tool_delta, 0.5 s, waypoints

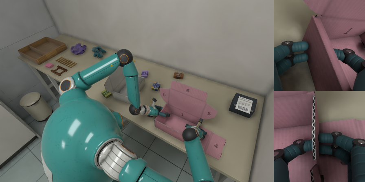R 281 841 466, 41 74 53, 78 2 -63, 0, tips 0 -11 129, 12 5 130, -12 5 130. L 115 825 595, 82 52 23, 47 -39 -79, 35, tips 0 25 130, 12 -26 131, -12 -27 131. Base. Camera 855, -7 71 70, 100 10 0

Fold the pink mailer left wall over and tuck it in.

R495501505500502500500t500504498i500495497m500497498 L508500494499503502494t500499500i500502500m500506499 B500500500
